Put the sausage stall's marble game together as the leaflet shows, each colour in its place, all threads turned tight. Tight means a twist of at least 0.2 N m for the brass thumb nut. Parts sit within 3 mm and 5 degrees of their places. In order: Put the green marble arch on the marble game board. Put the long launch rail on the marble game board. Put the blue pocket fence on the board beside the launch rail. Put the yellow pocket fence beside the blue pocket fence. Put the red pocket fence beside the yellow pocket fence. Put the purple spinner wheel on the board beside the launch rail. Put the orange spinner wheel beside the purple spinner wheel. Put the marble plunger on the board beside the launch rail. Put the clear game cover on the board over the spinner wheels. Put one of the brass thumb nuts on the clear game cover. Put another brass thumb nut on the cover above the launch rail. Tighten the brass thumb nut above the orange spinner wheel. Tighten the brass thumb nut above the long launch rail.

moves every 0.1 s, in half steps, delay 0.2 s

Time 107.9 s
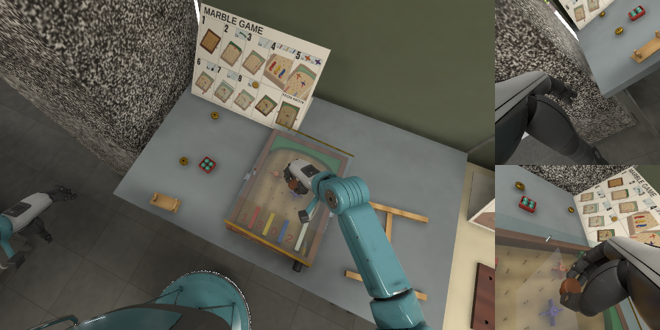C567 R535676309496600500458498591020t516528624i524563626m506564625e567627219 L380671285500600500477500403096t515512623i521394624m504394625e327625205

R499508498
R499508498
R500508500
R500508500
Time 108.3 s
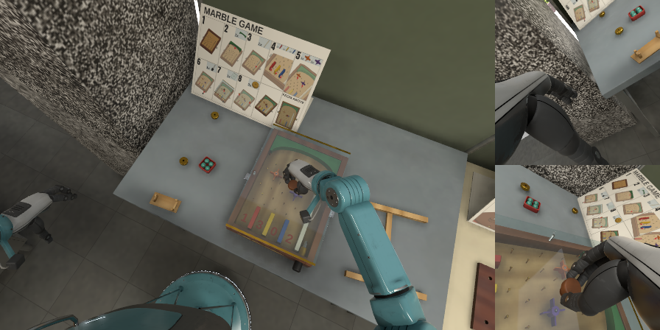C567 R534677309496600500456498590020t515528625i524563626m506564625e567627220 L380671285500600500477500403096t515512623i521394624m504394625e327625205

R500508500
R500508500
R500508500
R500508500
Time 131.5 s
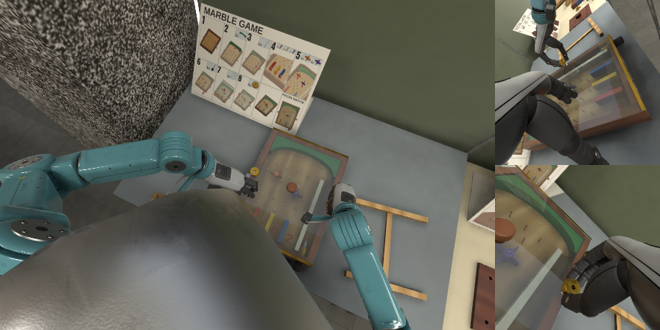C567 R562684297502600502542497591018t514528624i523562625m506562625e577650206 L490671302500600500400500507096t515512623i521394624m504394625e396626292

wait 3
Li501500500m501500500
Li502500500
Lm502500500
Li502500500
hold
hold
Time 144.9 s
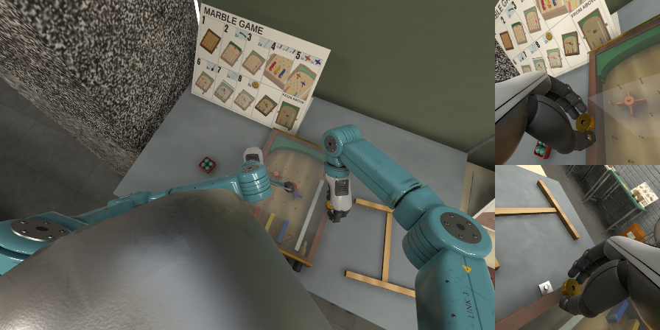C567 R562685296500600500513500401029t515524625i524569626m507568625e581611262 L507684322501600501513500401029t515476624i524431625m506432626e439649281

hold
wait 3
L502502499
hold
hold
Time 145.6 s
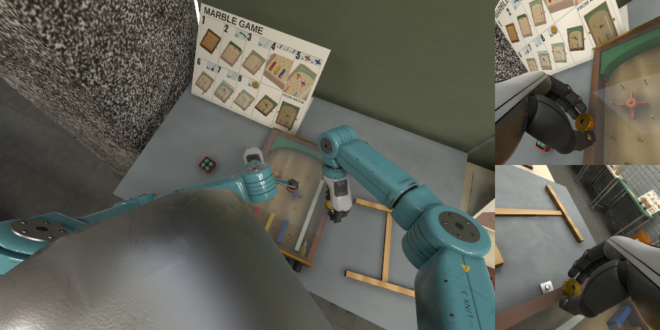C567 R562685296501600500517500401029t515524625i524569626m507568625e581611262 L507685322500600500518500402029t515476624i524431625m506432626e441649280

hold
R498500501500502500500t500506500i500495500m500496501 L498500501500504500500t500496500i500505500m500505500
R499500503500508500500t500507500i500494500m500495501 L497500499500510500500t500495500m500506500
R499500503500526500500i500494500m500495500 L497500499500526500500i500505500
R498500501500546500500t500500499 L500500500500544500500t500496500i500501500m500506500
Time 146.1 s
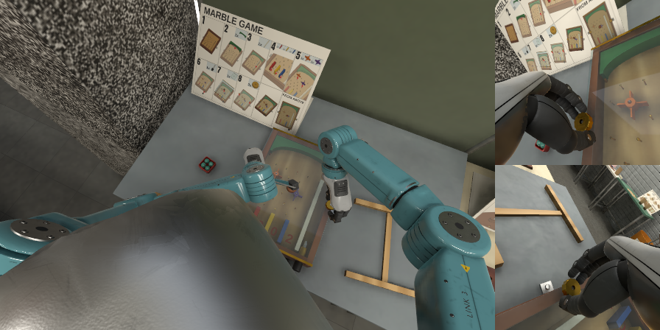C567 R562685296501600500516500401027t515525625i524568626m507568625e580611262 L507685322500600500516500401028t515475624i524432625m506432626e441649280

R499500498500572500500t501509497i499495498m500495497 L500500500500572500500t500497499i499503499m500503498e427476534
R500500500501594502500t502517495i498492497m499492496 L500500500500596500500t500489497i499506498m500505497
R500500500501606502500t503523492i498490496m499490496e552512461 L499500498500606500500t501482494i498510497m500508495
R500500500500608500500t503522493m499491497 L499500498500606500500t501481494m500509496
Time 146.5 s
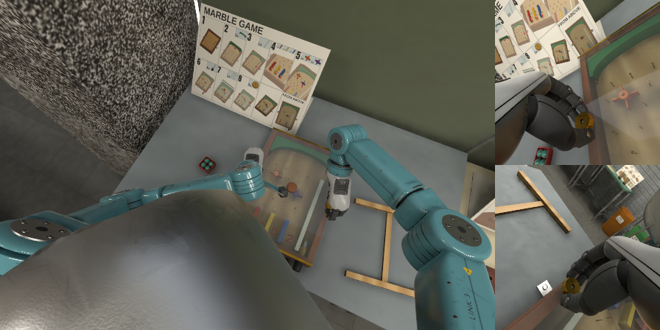C567 R562685297501600500484500401021t514528625i524564626m507564625e582612260 L507685322500600500484500401021t516472624i524435626m506437626e431646284

R500498500500606500500i498490497 L499500498497608499500t501481494i498510497
R499498498501606502500 L499500498497608499500m499510496
R499500498501604502500e567512417 L499500498497604499500
R499500498500600500500 L499500496498600501500
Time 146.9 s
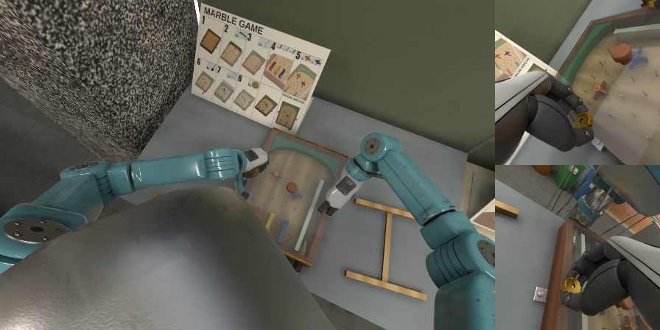C567 R562685297501600500420501441018t514530624i524563625m506563625e594616250 L507685322499600501420500441019t515470624i524436625m507437625e415634296

R499498498500596500500 L499500498498596501500
R500498500503594501500 L499500498498594501500
R499500498503596501500 L499498498498594501500
R497500499501598502500e514526424 L499498498498600501500
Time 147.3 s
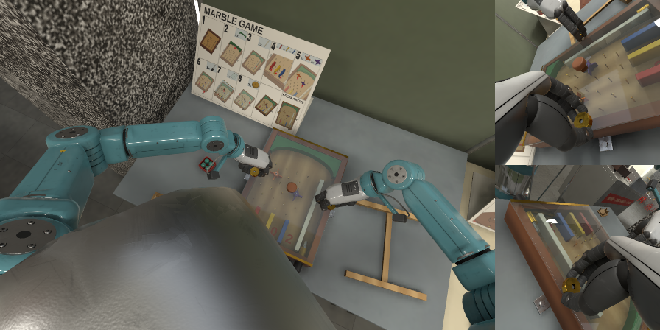C567 R562685297501600499400501510018t514530624i524563625m506563625e606618233 L507685322499600501400499510019t515470624i523436625m506437625e416622308

R496500500501600502500e485560420 L499498498498604501500
R497498499500604500500e461578423 L499498498500606500500
R498498501500608500500 L499498498500608500500
R498500501502610499500 L499498498501608502500
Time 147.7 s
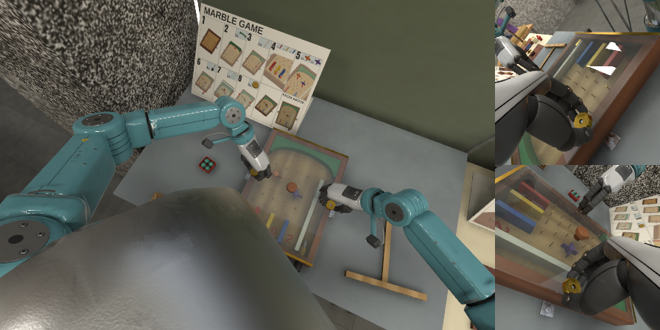C567 R562685297501600500431501572018t514529624i524563625m506563625e608624217 L507685322500600500431499572019t515470624i523436625m506437625e431619314

R498500501502610499500 L499498496501608502500e608470503
R498500501502610499500 L499498496501608502500
R498498501499610498500 L497498499501608502500
R501498502499610498500 L497498499501608502500m500508497
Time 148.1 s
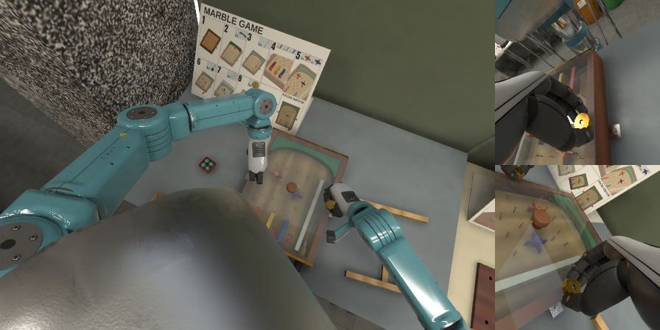C567 R562685297500600500501500600018t513530624i524563625m506563625e596638208 L507685322501600500502500600019t515471624i523437625m506438625e453615315

R500500500499602498500 L497498499503600501500e548482493
R498498501499584498500 L497498499503584501500
R498498501499560498500e451508540 L497498499501560502500
R498498501499530498500 L498498501501530502500
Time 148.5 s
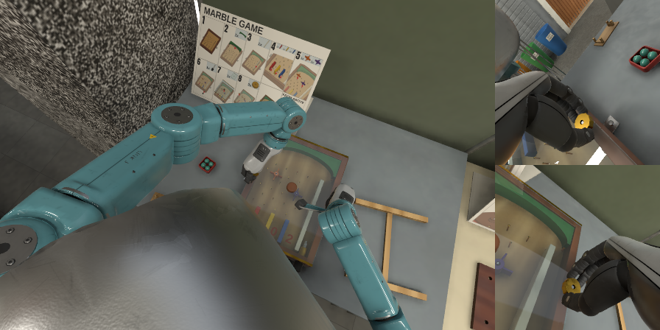C567 R562685297499600501570500571018t514529624i524563625m506563625e574650212 L507685322501600500570500572019t515472624i523437625m506438625e468611312

Rt505521493i498490496
hold
R500498500497500499500
hold
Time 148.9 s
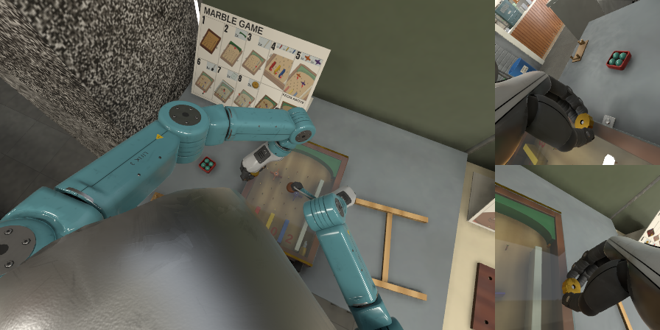C567 R562685297500600501587500550018t514530624i524563625m506563625e568651217 L507685322500600499587500550019t515472624i523437625m506439625e470610312

L500500500500500500500
hold
hold
hold
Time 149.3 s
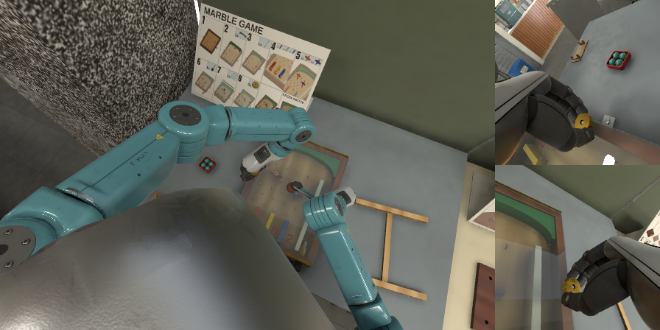C567 R562685297500600500587500550018t515529624i523563625m506563625e568651217 L507685322500600499587501550019t515472624i523437625m506438625e470610312

R500498500500496500500t503519494i499490497m500493497 L499498498502496499500t501482494i499507498m500506497
R502498499500488500500t501509498i499496499m500497499 L500498500502488499500t500492498i500503499m500503499
R502498499500462500500t500499500i500501500m500501500 L500498500502460499500t500501500i500499500m500499500
R500498500500432500500 L499498498500432500500
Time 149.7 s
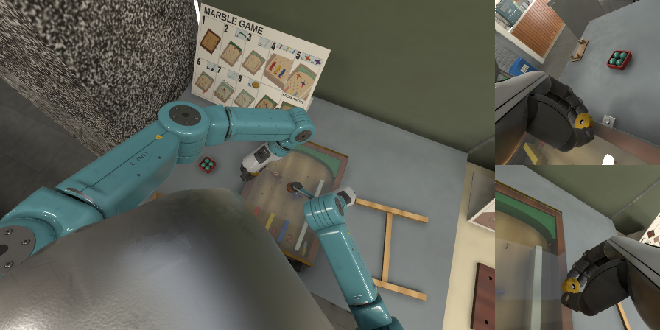C567 R562685297500600500586500552018t515529624i524563625m506563625e568651217 L507685322500600500586500552019t515472624i523437625m506438625e470610312

R500500500500410500500t500499500i500502500m500502500e592470461 L500500500500412500500t501502500i499498500m500499500
R499502498500400500500t499499500i500502500m500502500 L500500500500402500500t501502500i500498500m500498500
R501502497498396501500t499498500i500503500m500503500 L498500501500396500500t501502500i500497500m500497500e428512518
R499500498498394501500t499498499i500502500m500503500 L498500501500396500500t501502500
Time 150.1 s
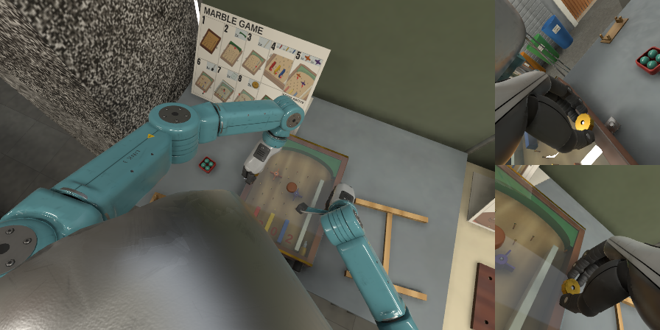C567 R562685297501600500550499587023t516526625i524565625m506564625e580648211 L507685322500600500549500587024t515474624i523435625m506436625e466612313

R499500498499394503500m500503500 L500500500499396498500t500501500m500496500
R501500497499396503500t500499500 L500500500501396497500i500499500
R504500499499398503500i500501500 L501500502501396497500t500499500i500499500e392514497
R504500499499400503500m501501500 L500500500499398498500m501499500
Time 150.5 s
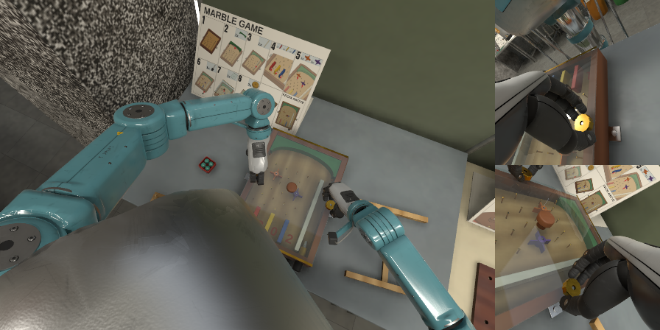C567 R562685297501600500476501597028t515525624i524567625m506568625e599635209 L507685322499600501476499597028t515476624i523433625m506433625e449615316

R503500501499400503500t500501500 L500500500499400498500
R502500499499400503500 L499500498501402497500
R498500501499400503500 L499500498501402497500e424510473
R498500501498400501500 L501500497501402497500e438538455
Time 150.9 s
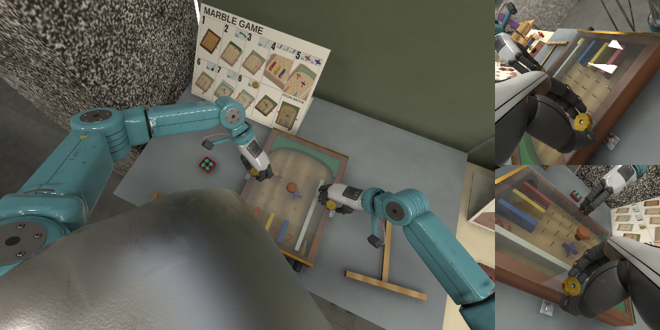C567 R562685297501600500418501557029t515524624i524568625m506569625e608624218 L507685322498600500417498556029t515475624i523432625m506431625e428618314

R497500499498400501500 L501500497501402497500e456554444
R499500498498402501500 L499500498501404497500
R499500498498402501500 L502498499501402497500
R499500498499400498500 L504498500502398499500
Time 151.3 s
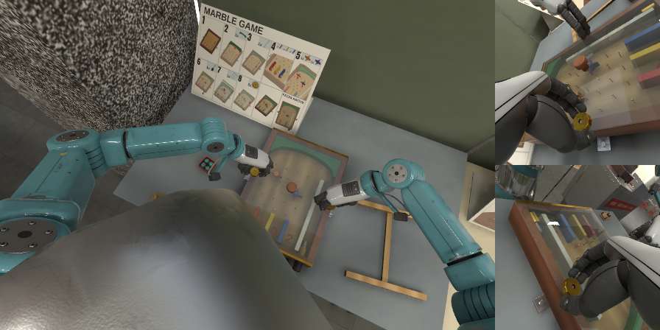C567 R562685297500600500401500488028t515525624i524568625m507569625e602622234 L507685322499600500401499488029t515475624i523432625m507431625e415624306

R500500500499396498500 L503500501502396499500
R500500500499396498500 L500500500502396499500
R500500500499396496500 L500500500503394501500
R501500497499396496500 L502498499503394501500
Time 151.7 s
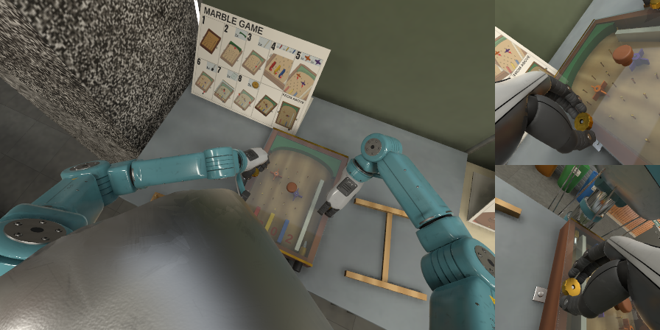C567 R562685297499600501434500425028t515525624i524568625m507569625e591618250 L507685322500600499434499425029t515475624i523432625m507431625e417637294

R502500499499404498500e467474538 L501498497503404501500
R500500500499420498500 L501500497503420501500
R500500500499446498500 L501500497501446502500
R499500498499474498500 L501500497501476502500
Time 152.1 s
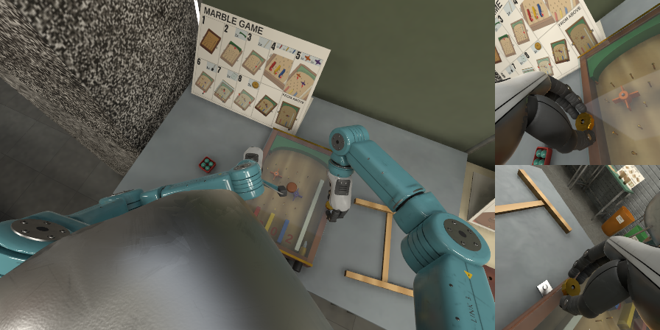C567 R562685297500600501500501400028t515525624i524568625m507569625e582614260 L507685322501600500500500400029t515475624i523432625m507431625e433648283

R500500500 L501500497501494502500
hold
hold
R498500501500504500500t500503500i500498500m500497500 L500500500501504502500t500497500i500502500m500503500
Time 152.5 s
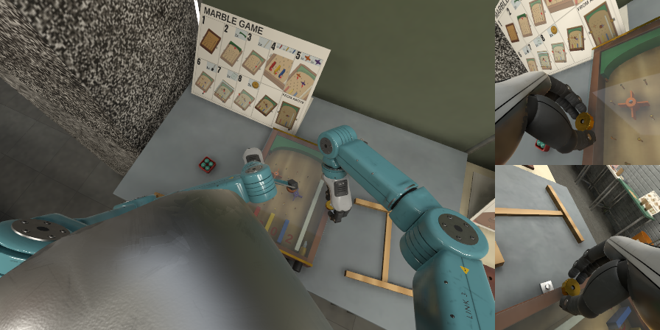C567 R562685297500600500518500402028t515525624i524568625m507569625e580612261 L507685322500600500518500402029t515475624i523432625m507431625e441649279

R498500501500510500500t500505500i500496500m500495500 L500500500501510502500t500495500i500504500m500505500
R498500501500526500500t500505500i500496500m500495500 L500500500500526500500m500505500
R500500500500546500500t500505500i500496500m500495500 L500500500500546500500t500496500i500504500m500505500e453488522
R500500500500574500500t500499500i500501500m500495500e520504486 L500500500500572500500t500499500i501500500m500501500
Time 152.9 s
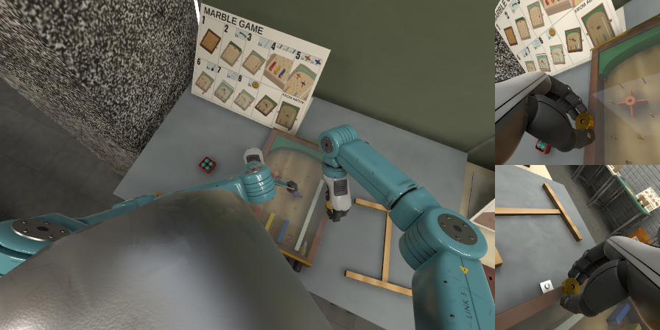C567 R562685297500600500512500401023t515527624i524566625m507566625e580612261 L507685322500600501512501401023t516472624i523434625m507434625e440649280

R500502500500594500500t502505499i500498500m500498499 L501500502498594501500t500492498i500504499m500504498
R502502499500604500500t503513496i499494498m499495497 L500500500498606501500t501484495i499507498m499507497
R502500499501608502500t503522493i499490497m499492496 L502500499497608499500t501479493i498510497m499509496e420438560
R501500497501608502500t503522493 L502500499497608499500
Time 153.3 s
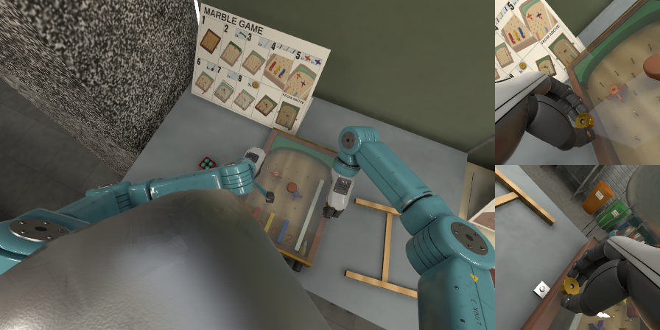C567 R562685297501600500457500410021t514528625i524565625m507563626e584614258 L507685322499600501457500410021t516471624i524435625m507436625e427645286

R501500497501608502500i498491497m500492497e569516423 L501500497497608499500i499510497m500510496
R501498497501604502500t504521493 L499500498497604499500i499510497
R499498498501600502500t505521493 L499500498497600499500
R499498498500596500500 L500500500497596499500
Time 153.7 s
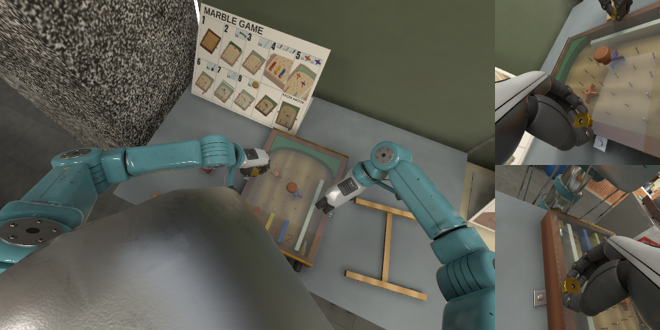C567 R562685297501600500406501466018t513530624i524564625m506562625e597618245 L507685322499600501406499466019t515470624i524436625m506437625e414631299

R499498498500596500500 L500500500499594498500
R499500496503598501500 L499498498500596500500
R497500497503602501500e519520418 L501498497500602500500
R495498498503602501500e489552419 L501500497498606501500
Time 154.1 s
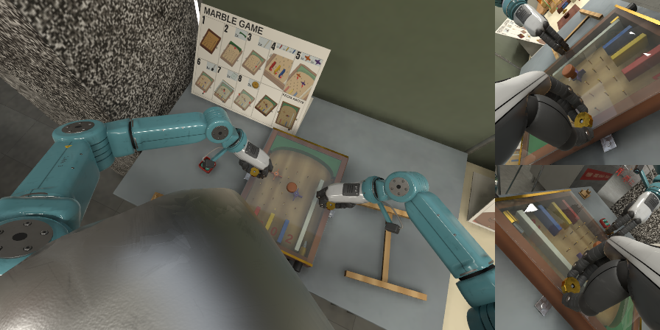C567 R562685297501600499404502527018t514530624i523564625m506563625e606620229 L507685322499600501403499526019t515470624i524436625m506437625e419621310

R497498497503604501500e468566426 L499498498498606501500
R497498497503604501500 L499498498500606500500
R496498500502606499500 L499498498500606500500
R496498500502608499500 L499498498501608502500e608470503
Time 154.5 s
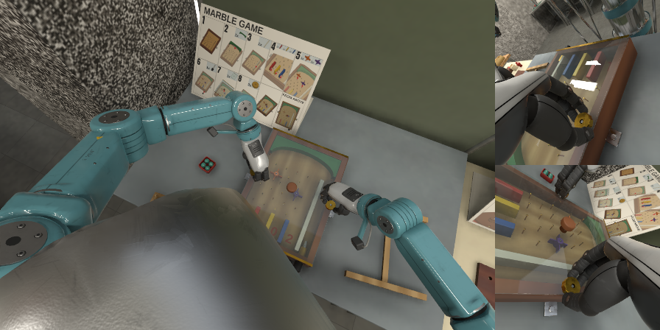C567 R562685297500600499455501589018t514530624i523564625m506563625e605628213 L507685322500600500455500589019t515470624i524436625m506437625e436619314

R496498500502608499500 L499498498501608502500
R496498501502608499500 L499498498501608502500
R496498501501610497500 L499498498503608501500
R496498501501602497500 L499498498503600501500t502479493m500508497e549482488
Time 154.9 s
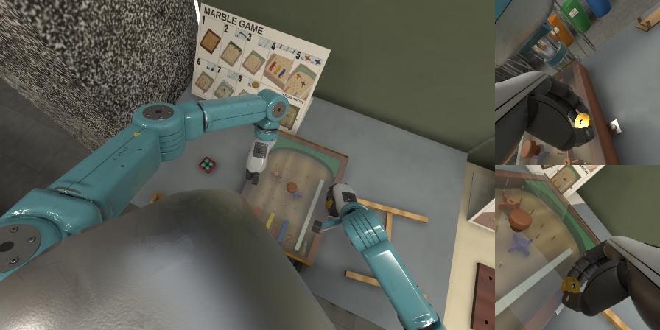C567 R562685296500600499521501598018t514530624i523564625m506563625e591642208 L507685322501600500521500598019t515471624i524437625m506437625e458614315

R496498501501584497500 L499498498501584502500
R498498501501560497500e449508536 L499498498501560502500
R498496501499530498500 L499498498503530501500
L498498501503510501500
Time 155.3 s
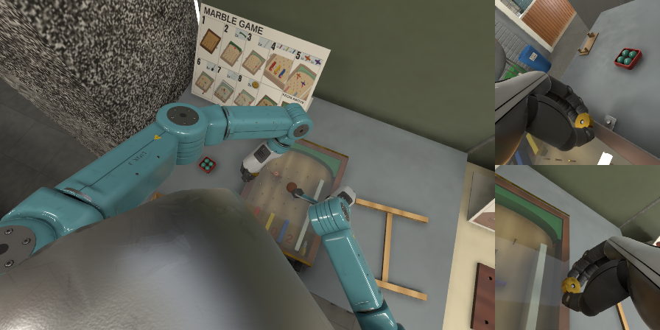C567 R562685296500600500583500556018t514530624i523564625m506563625e570651214 L507685322500600500582500557019t516471624i524437625m506438625e469611312

hold
hold
R499498503
hold
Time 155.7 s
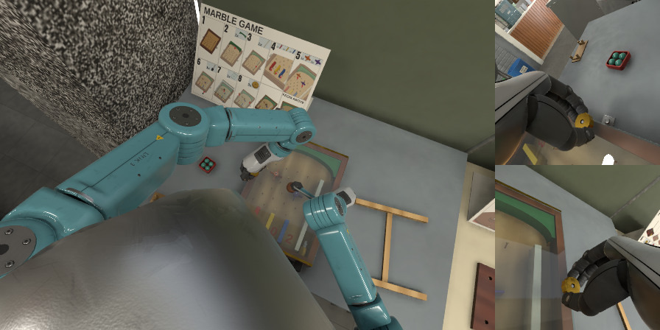C567 R562685296500600499587500550018t514530624i523564625m506563625e568651217 L507685322500600500587500550019t516471624i524437625m506437625e470611311

R499498503502498499500t502511497i499494499m500495498 L497498499500498500500t500488497i499505499m500505499
R501498502502494499500t500501500i500499500m500499500 L497500499500494500500t500499500i500501500m500501500
R501498502500478500500t500499500i500501500m500501500 L497500499502478499500t500501500i500499500m500499500
R501498502500450500500t500499500i500502500m500502500 L500500500502448499500t500501500i500498500m500498500
R500500500500422500500t500499500i500503500m500503500 L500500500502422499500t500501500i500497500m500497500
R502500499500406500500t500499500i500503500m500503500e599464461 L500500500500406500500t501501500i500497500m500497500
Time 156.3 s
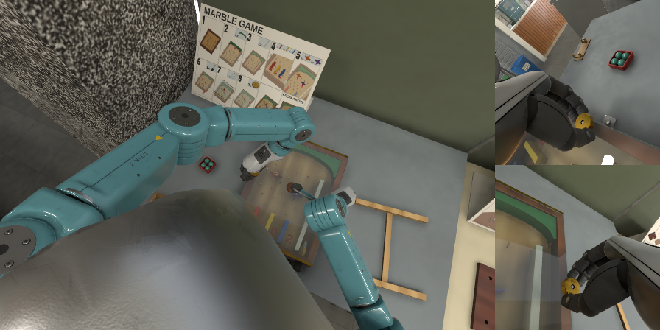C567 R562685297501600500583500555021t514528624i523565625m506563625e569651216 L507685322500600500583500556022t516473625i524437625m506437626e469611312

R500500500498398501500i500501500 L498502501500398500500t501502500e438510517
R499500498498394501500 L498502501500396500500t501501499
R499500498499394503500t500499499 L500502500499396498500i500499500m500498500
R501500497499396503500 L500500500501396497500t499500500i500499500
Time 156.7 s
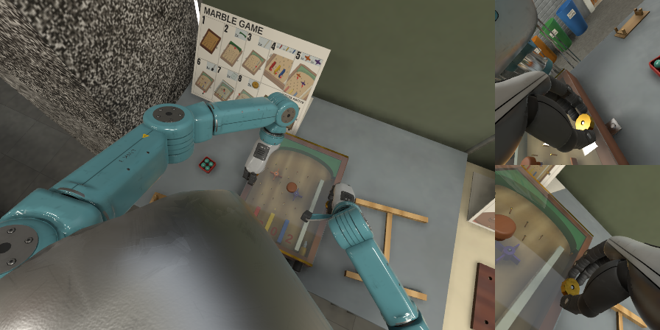C567 R562685297501600500543500590026t514526625i523568625m506566625e587644209 L507685322500600500542500591026t516475625i524434625m506434625e461613314

R502498499501396502500t500499500i500501500m500501500 L500500500501396497500i500499500m500498500e391516500
R503498501501398502500 L498500501499398498500
R504500500499400503500t501500501m500501500 L500500500499400498500i500499500
R503500501499402503500t501500500m500501500 L500500500501400497500
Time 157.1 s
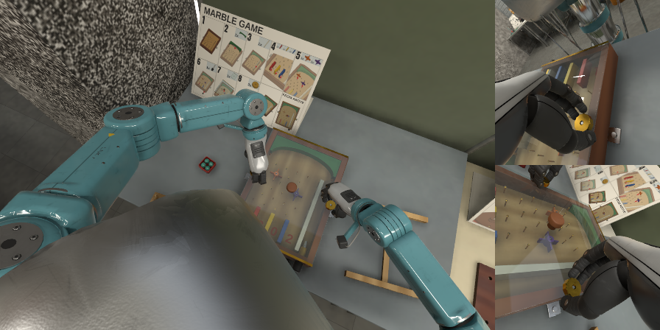C567 R562685296502600499469501595027t514525624i523567625m506567625e604630211 L507685322499600501469499595029t516476624i524432625m506432625e441617315

R500498500499400503500 L500500500501400497500
R498498501498400501500 L501500497499400498500e427514472
R498500501498398501500 L502500495499402498500e445544450
R500500500498398501500 L501498497501400497500e463570430
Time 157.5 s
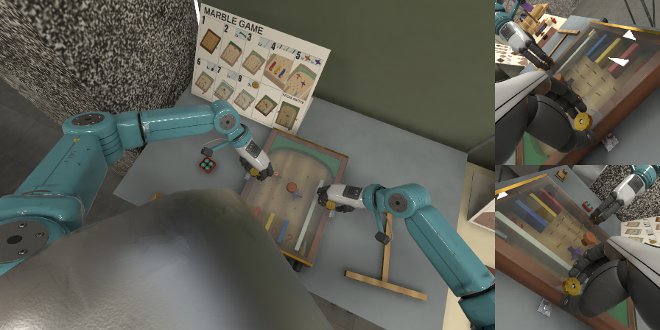C567 R562685296501600500410501543028t515525624i523568625m506569625e607623223 L507685322499600501409499542029t515476625i524431625m506431625e422619312

R499500498498396501500 L500498500504396499500
R499500498497394499500 L500498500504394499500
R500500500499394498500 L503498501504394499500
R500500500499396498500 L501498502502394499500
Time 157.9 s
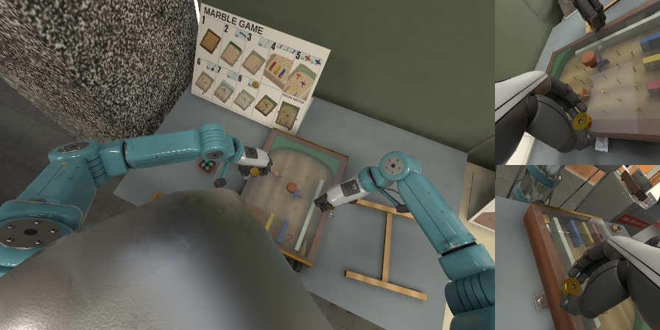C567 R562685297500600501404500471028t515525624i523568625m506569625e599620241 L507685322499600499404499471029t515476625i524431625m506431625e414630300

R500500500499396498500 L500498500502394499500
R500498500499394496500 L502498499503396501500
R500498500499398496500e460474541 L502500499503400501500
R500500500499414498500 L501500497503414501500e585524464
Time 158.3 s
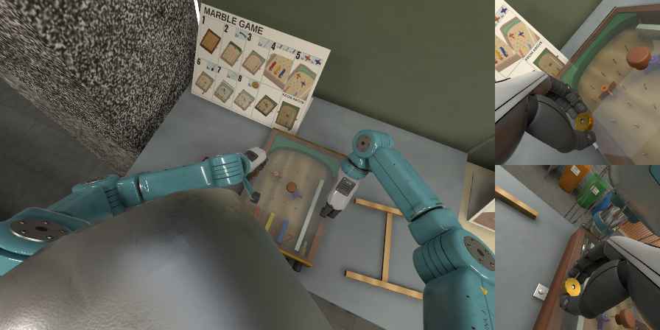C567 R562685297499600501451500413028t515525624i523568625m506569625e586617255 L507685322500600499452499412029t515476625i524431625m506431625e423644287

R502500499499434498500 L501498497503434501500e567508484
R501500497499464498500 L502498499501464502500
R500500500499488498500 L502500499501488502500
L500500500501498502500
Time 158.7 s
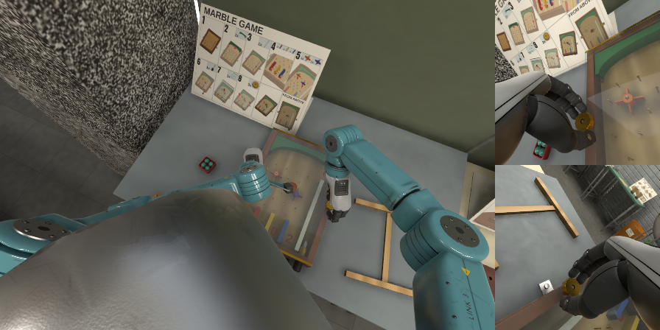C567 R562685297500600500511500401028t515525624i523568625m506569625e581613261 L507685322501600500512500401029t515476625i524431625m506431625e439650279

hold
R500500500500500500500m500499500 Lt500498500m500501500
R498500501500502500500t500504500i500496500m500495500 L500500500500502500500t500494500i500505500m500505500
R498500501500506500500 L500500500500506500500
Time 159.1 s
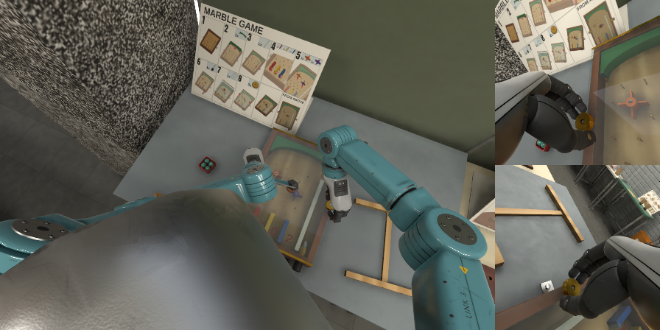C567 R562685297501600500517500401028t515525624i523568625m506569625e580613261 L507685322500600500517500402029t515476625i524431625m506431625e441650278

R497500499500518500500t500504500i500496500m500495500 L500500500500518500500t500494500m500505500
R499500498500536500500t500499500i500495500m500495500e507498497 L500500500500536500500t500500499m500506500
R500500500500562500500i501500500m500494500 L498500501500562500500t500495499i499502500m500503499
R501500502500588500500t500501500i501500500m500499500 L500500500500588500500t500486496i499506498m500505497
